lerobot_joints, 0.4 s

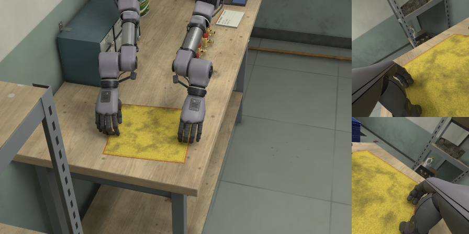R joints 27 -13 42 -12 -31 11, 611 -115 15, 1 12 -99, 100 2 1, 49, tips 15 14 124, 23 79 126, 5 78 125, -14 80 122, -35 80 109. L joints 27 -12 43 -11 -32 10, 611 122 15, 1 -12 -99, -100 2 -2, 50, tips 15 -14 124, 23 -79 126, 5 -78 125, -14 -80 122, -35 -80 109. Torso joints 703. Base. Camera 1872 329 1136, -76 -14 -63, -17 99 -2
{"right_j1.pos": 27.1, "right_j2.pos": -12.6, "right_j3.pos": 41.6, "right_j4.pos": -12.2, "right_j5.pos": -31.5, "right_j6.pos": 11.4, "right_grip.pos": 51, "right_thumb_x.pos": 14.8, "right_thumb_y.pos": 14.3, "right_thumb_z.pos": 124.2, "right_index_x.pos": 23.3, "right_index_y.pos": 78.6, "right_index_z.pos": 125.7, "right_middle_x.pos": 5.0, "right_middle_y.pos": 78.0, "right_middle_z.pos": 124.6, "right_ring_x.pos": -13.7, "right_ring_y.pos": 80.1, "right_ring_z.pos": 121.8, "right_little_x.pos": -34.9, "right_little_y.pos": 79.5, "right_little_z.pos": 109.1, "left_j1.pos": 26.7, "left_j2.pos": -12.0, "left_j3.pos": 42.6, "left_j4.pos": -10.8, "left_j5.pos": -31.7, "left_j6.pos": 10.3, "left_grip.pos": 52, "left_thumb_x.pos": 15.0, "left_thumb_y.pos": -13.6, "left_thumb_z.pos": 124.4, "left_index_x.pos": 23.4, "left_index_y.pos": -79.5, "left_index_z.pos": 125.7, "left_middle_x.pos": 5.0, "left_middle_y.pos": -77.6, "left_middle_z.pos": 124.8, "left_ring_x.pos": -13.7, "left_ring_y.pos": -79.9, "left_ring_z.pos": 121.7, "left_little_x.pos": -34.9, "left_little_y.pos": -79.5, "left_little_z.pos": 109.1, "t1.pos": 703.2, "forward.pos": 0.0, "left.pos": 0.0, "turn_left.pos": 0.0}

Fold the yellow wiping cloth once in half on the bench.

{"right_j1.pos": 27.1, "right_j2.pos": -12.6, "right_j3.pos": 41.0, "right_j4.pos": -12.3, "right_j5.pos": -31.1, "right_j6.pos": 11.5, "right_grip.pos": 43, "right_thumb_x.pos": 14.8, "right_thumb_y.pos": 18.7, "right_thumb_z.pos": 124.2, "right_index_x.pos": 22.4, "right_index_y.pos": 72.6, "right_index_z.pos": 125.7, "right_middle_x.pos": 5.0, "right_middle_y.pos": 73.2, "right_middle_z.pos": 125.3, "right_ring_x.pos": -13.7, "right_ring_y.pos": 75.1, "right_ring_z.pos": 121.8, "right_little_x.pos": -33.9, "right_little_y.pos": 73.5, "right_little_z.pos": 109.1, "left_j1.pos": 26.8, "left_j2.pos": -11.9, "left_j3.pos": 41.9, "left_j4.pos": -10.9, "left_j5.pos": -31.7, "left_j6.pos": 10.5, "left_grip.pos": 44, "left_thumb_x.pos": 15.1, "left_thumb_y.pos": -17.3, "left_thumb_z.pos": 124.4, "left_index_x.pos": 23.4, "left_index_y.pos": -74.5, "left_index_z.pos": 125.7, "left_middle_x.pos": 5.0, "left_middle_y.pos": -73.5, "left_middle_z.pos": 125.5, "left_ring_x.pos": -13.7, "left_ring_y.pos": -74.9, "left_ring_z.pos": 121.7, "left_little_x.pos": -33.9, "left_little_y.pos": -73.5, "left_little_z.pos": 109.1, "t1.pos": 702.6, "forward.pos": 0.1, "left.pos": 0.1, "turn_left.pos": 0.0}
